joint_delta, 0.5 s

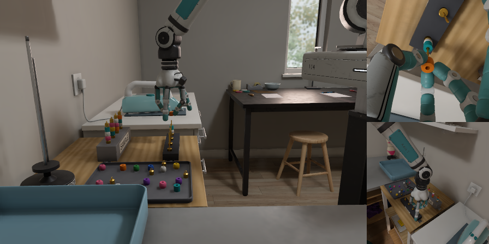R joints 32 43 96 0 40 4, 536 -299 111, 0 0 -100, 81 -58 0, 12, tips 0 -14 146, 90 -29 145, 8 11 146, -9 11 146, -89 -29 145. Torso joints 748. Base. Camera 632 669 313, -14 -96 -24, -99 15 -2

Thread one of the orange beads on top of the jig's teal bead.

R500528494500478500488t500507497i500500500m496494496r503496498l500500500 B500500500
